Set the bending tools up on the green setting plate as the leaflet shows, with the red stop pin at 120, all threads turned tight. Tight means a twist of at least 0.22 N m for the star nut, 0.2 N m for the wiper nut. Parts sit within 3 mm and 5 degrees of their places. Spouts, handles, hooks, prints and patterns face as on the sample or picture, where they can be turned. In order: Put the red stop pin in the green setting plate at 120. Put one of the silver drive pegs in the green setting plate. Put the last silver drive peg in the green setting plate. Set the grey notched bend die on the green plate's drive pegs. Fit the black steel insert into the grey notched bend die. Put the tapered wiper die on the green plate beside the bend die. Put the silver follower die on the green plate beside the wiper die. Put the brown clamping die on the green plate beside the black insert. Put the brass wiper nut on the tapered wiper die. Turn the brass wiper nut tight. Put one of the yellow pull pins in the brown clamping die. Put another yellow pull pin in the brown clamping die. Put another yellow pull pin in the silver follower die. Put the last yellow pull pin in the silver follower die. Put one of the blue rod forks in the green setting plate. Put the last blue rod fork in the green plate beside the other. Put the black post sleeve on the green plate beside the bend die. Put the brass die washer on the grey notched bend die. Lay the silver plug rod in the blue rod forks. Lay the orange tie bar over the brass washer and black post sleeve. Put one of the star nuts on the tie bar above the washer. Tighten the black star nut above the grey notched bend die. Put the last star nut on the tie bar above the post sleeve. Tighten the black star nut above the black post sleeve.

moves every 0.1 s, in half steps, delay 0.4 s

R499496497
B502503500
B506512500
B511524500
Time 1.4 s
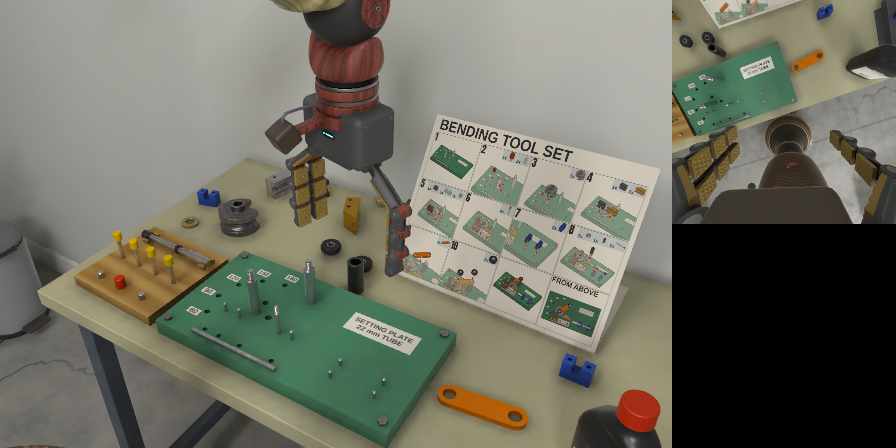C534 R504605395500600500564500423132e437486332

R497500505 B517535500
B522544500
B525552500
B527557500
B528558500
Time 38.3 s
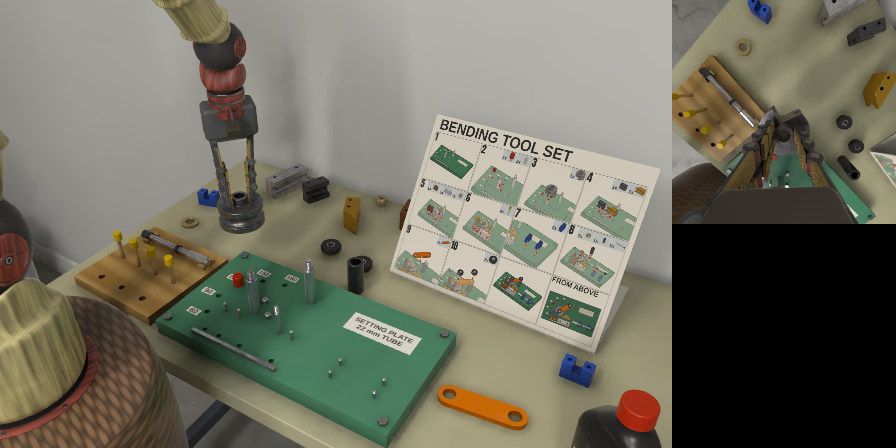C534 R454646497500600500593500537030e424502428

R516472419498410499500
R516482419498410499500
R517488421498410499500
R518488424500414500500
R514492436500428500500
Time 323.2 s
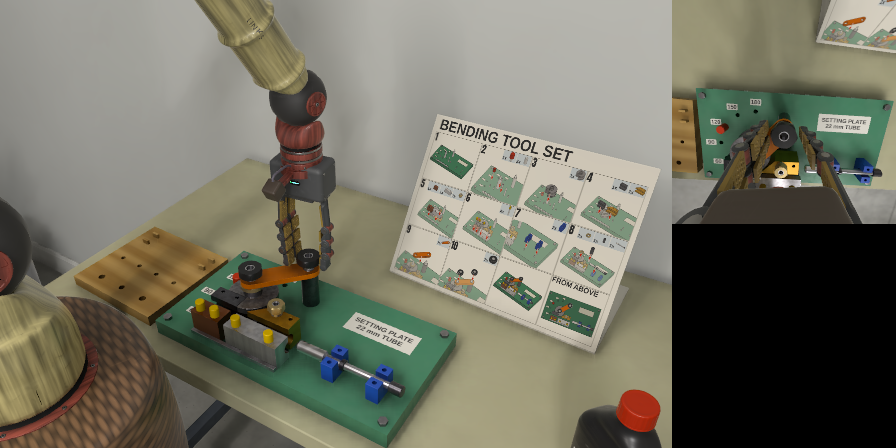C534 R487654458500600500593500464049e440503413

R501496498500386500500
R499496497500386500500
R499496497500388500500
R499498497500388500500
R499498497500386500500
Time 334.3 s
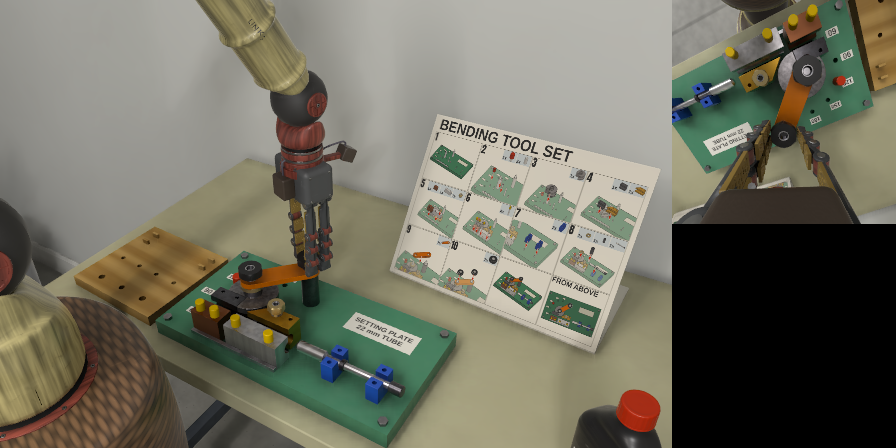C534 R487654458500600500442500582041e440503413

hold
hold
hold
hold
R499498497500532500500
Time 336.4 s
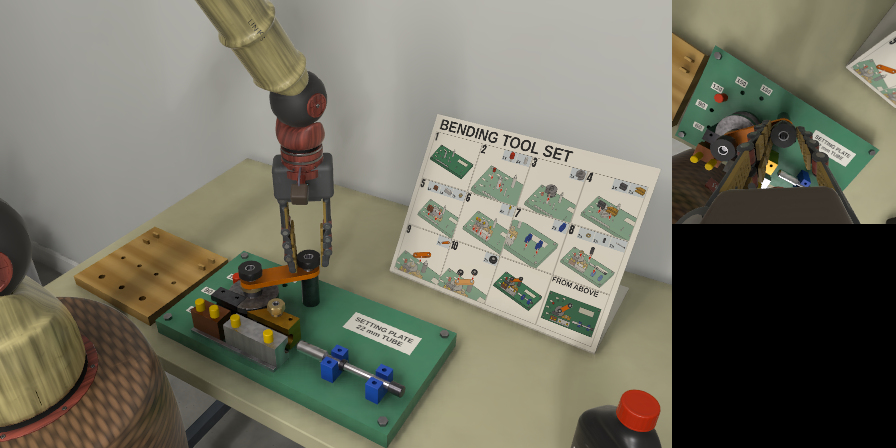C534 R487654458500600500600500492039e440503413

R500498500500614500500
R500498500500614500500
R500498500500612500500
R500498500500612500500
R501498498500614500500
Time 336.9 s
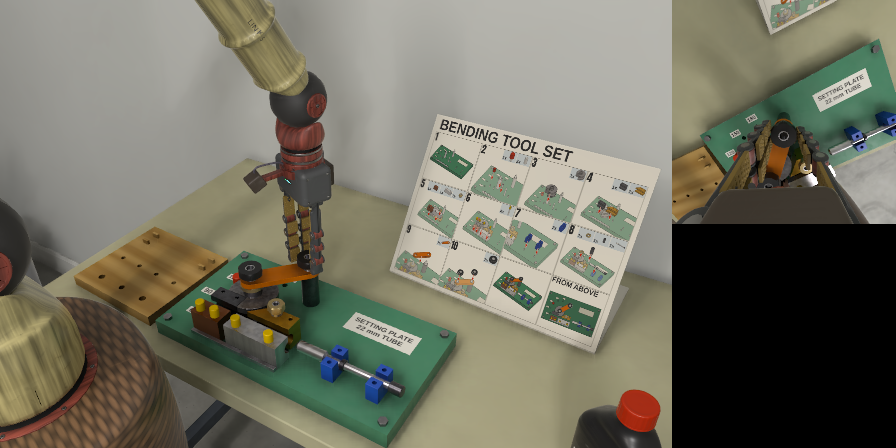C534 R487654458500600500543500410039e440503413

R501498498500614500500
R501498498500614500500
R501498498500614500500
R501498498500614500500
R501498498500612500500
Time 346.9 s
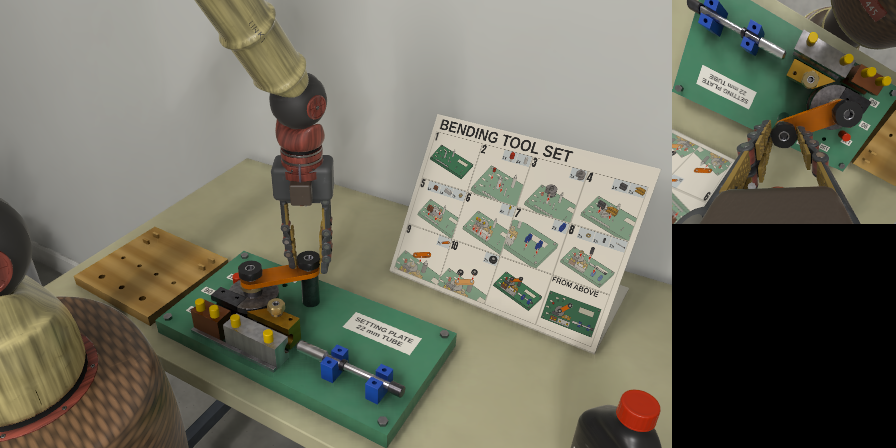C534 R487655458500600500401500516039e440504414

R501498498
hold
R501498498502504501510
R501498498502504501509
hold
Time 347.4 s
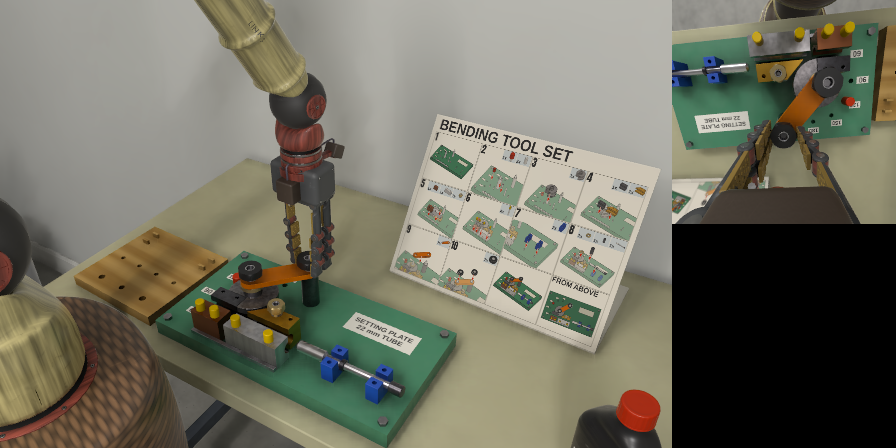C534 R487655458500600499419501559039e440504414

hold
hold
hold
R497496496500492500500
R499496497500454500500
R499498497500414500500
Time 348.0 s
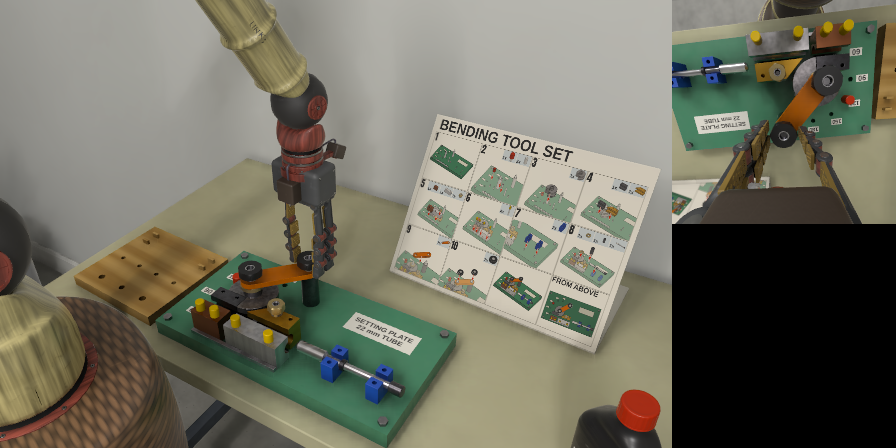C534 R487655458500600500420500560049e441504414

R499498497500394500500
R499498497500388500500
R500496496502388501500
R500496496502398501500
R502496496500436500500
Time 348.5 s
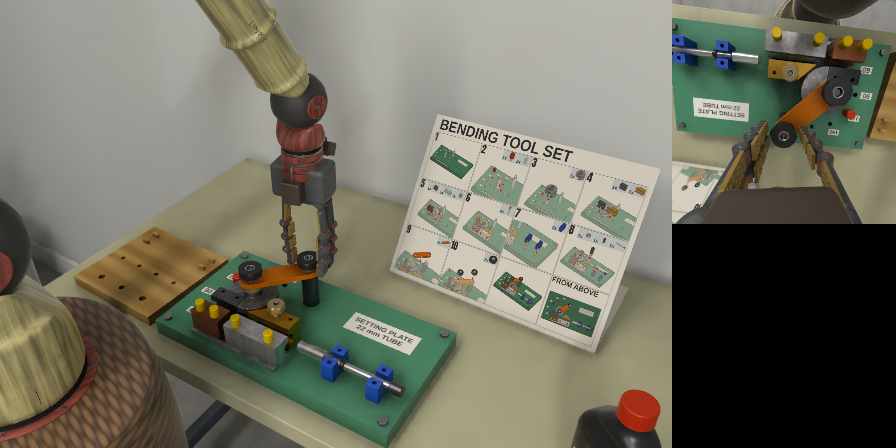C534 R487655458500600500405500532048e441504414

R501498498500476500500
R498498499500496500500
R499496497500500500460
R499496497500500500460
R500496496500500500460
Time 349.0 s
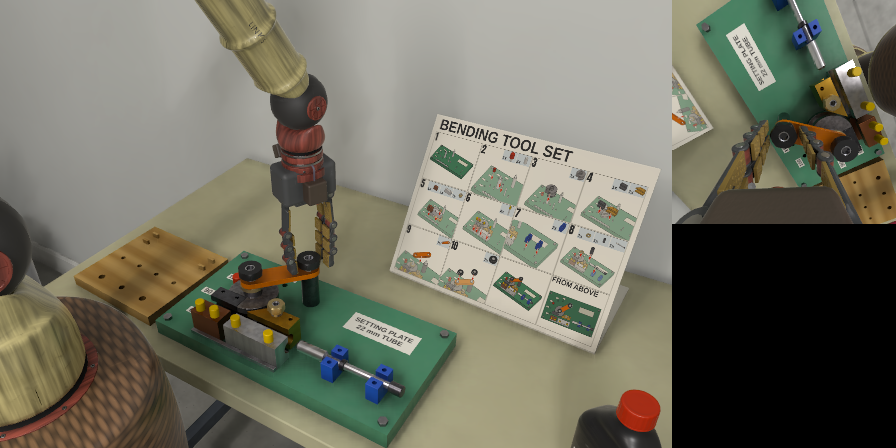C534 R487655458500600500416500446048e441504414

hold
hold
R501498498500500500460
R501498498500500500490e490516493
R501498498501500498490
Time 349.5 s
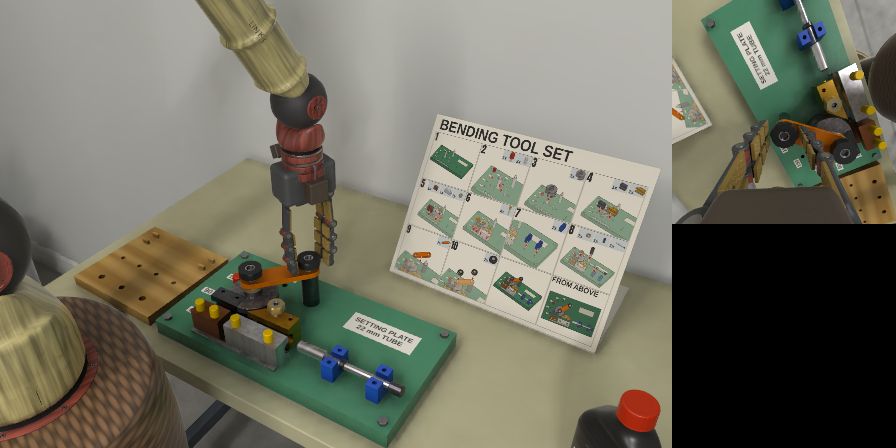C534 R487655458500600500416500445048e441504414

R499498497503502499490
Re498512499
hold
hold
R501498498500502500500
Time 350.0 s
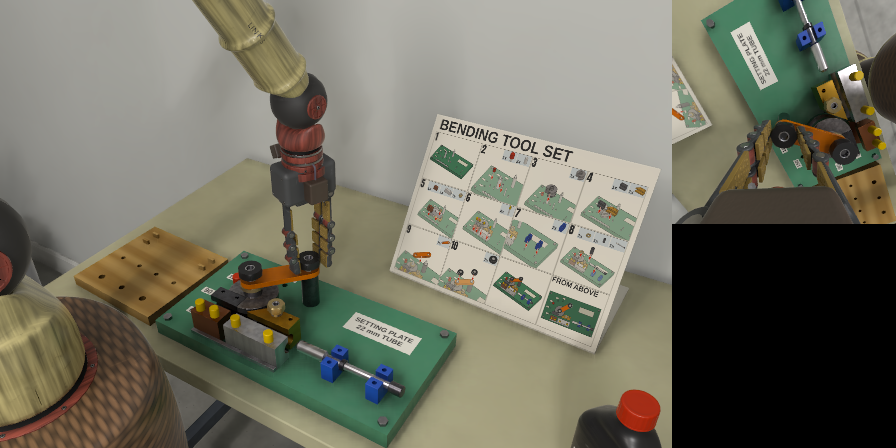C534 R487655458500600500416500445040e440505413

hold
hold
R501498498500530500500
R501498498500560500500
R500498500500574500500
R500498500500572500500
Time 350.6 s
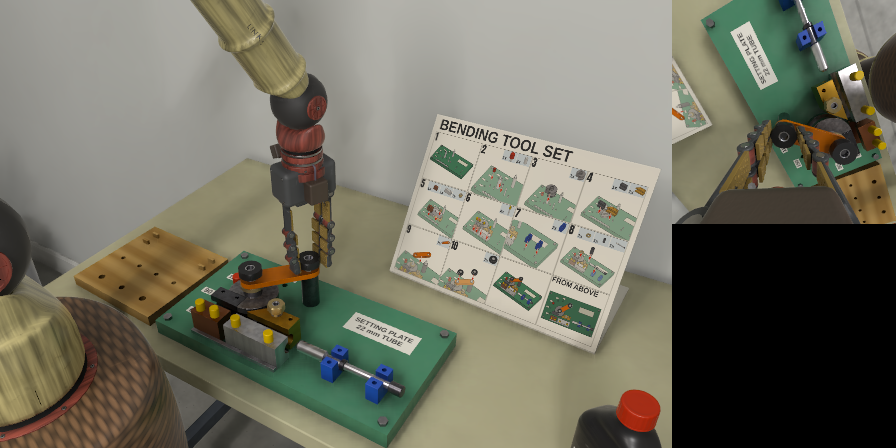C534 R487655458500600500416500445039e439505413

R502498496501548498500
hold
hold
hold
R501498494500508500510
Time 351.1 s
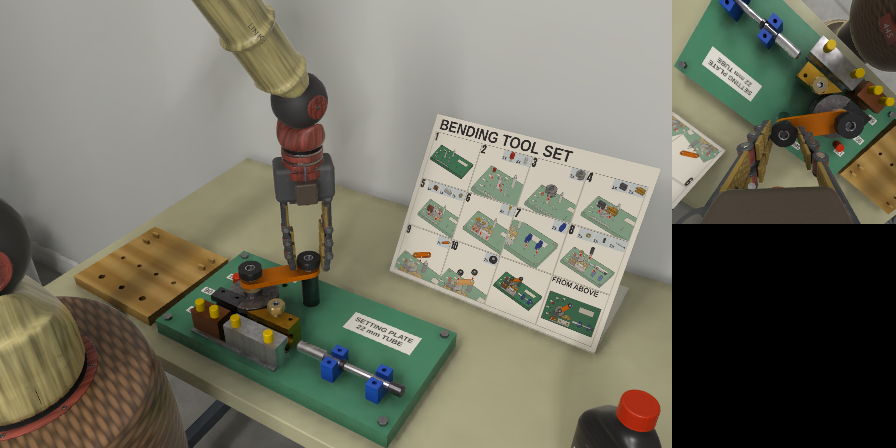C534 R487655459500600500401500489040e440505413

hold
hold
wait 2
R499496497
hold
hold
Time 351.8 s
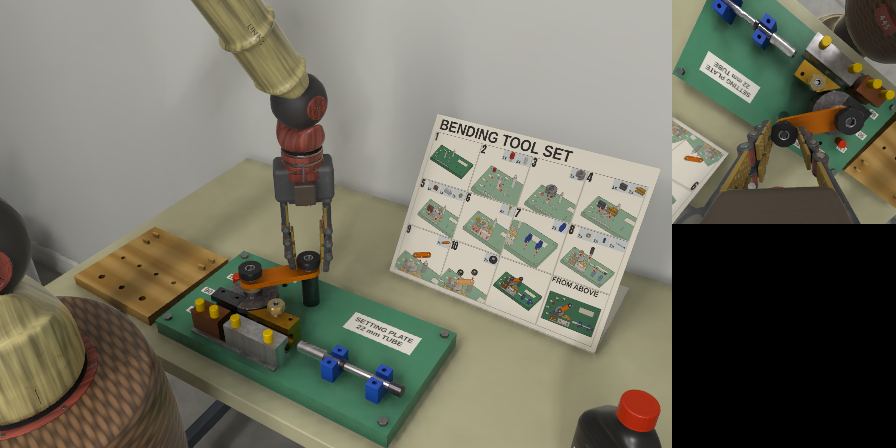C534 R487655459500600500400500492039e440505413

hold
hold
R500488496
R499474497500500500540
R501450498500500500540
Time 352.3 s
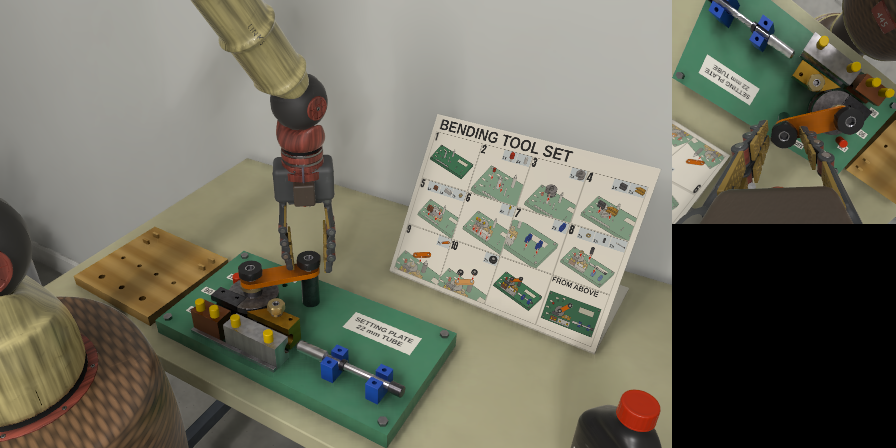C534 R487655458500600500400500495050e439505413

R498430499500500500540
R499418497500500500540
R499416497500500500540
R501418498500500500540
R500424500499500502540
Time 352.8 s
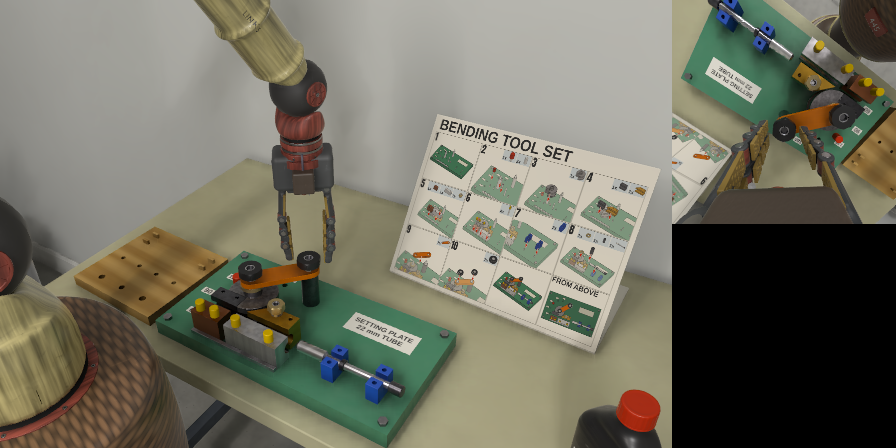C534 R487648458500600500400500495050e437502410

R501444498
R501466498
R501484498500500500500
hold
hold
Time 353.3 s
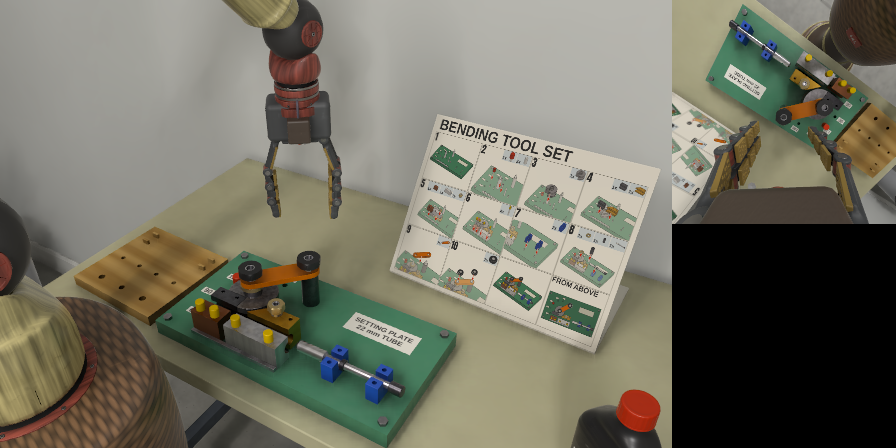C534 R487627458500600500400500495086e427494401

hold
hold
hold
hold
hold
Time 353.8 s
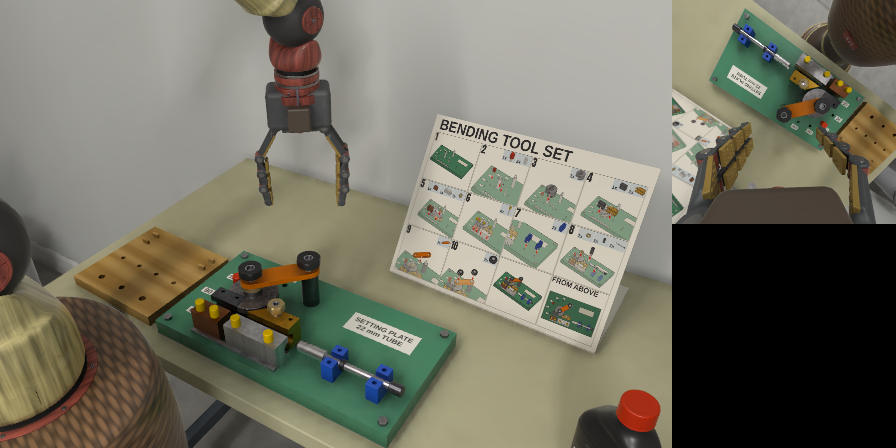C534 R487625459500600500400500495100e427493400

hold
hold
hold
hold
hold
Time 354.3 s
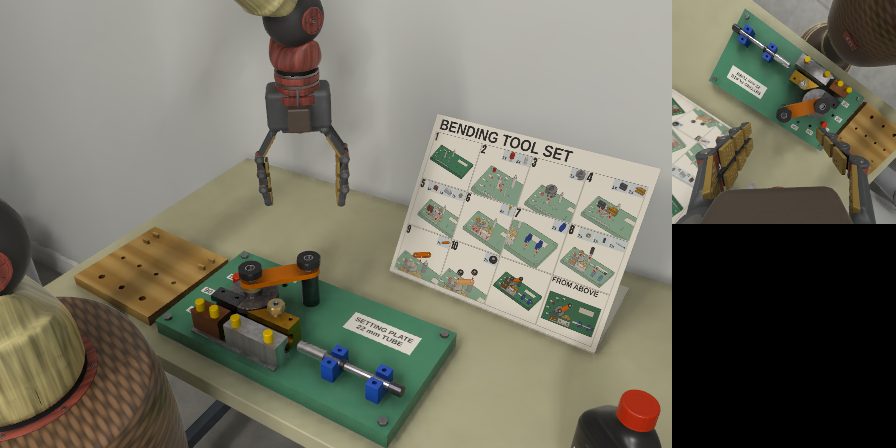C534 R487625458500600500400500495100e427493400

done
